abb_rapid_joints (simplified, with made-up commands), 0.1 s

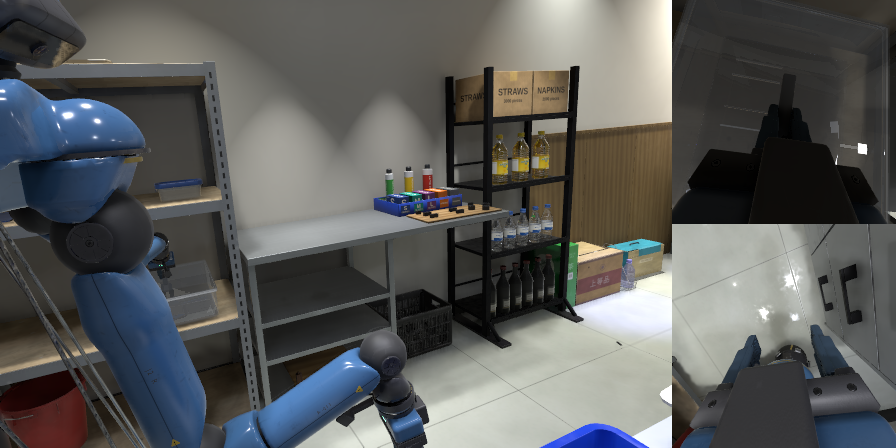R joints 30 4 113 0 -106 0, 430 -417 664, 16 -9 -98, -50 -87 0, 69. L joints 54 53 35 -14 -49 22, 503 858 722, 23 61 -76, 94 -35 0, 18. Torso joints 468. Base. Camera -46 -781 1234, 67 71 -22, 72 -69 -7
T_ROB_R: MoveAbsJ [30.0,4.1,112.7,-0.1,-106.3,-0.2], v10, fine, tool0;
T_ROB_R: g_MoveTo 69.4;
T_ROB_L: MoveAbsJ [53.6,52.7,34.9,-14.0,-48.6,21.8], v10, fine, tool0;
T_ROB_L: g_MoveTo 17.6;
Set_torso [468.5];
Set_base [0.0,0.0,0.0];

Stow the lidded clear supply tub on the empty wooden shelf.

T_ROB_R: MoveAbsJ [30.1,4.1,112.6,0.1,-106.2,-0.3], v10, fine, tool0;
T_ROB_L: MoveAbsJ [53.6,52.0,36.5,-14.0,-49.1,21.7], v80, fine, tool0;
T_ROB_L: g_MoveTo 0.4;
Set_base [-0.2,0.0,0.0];
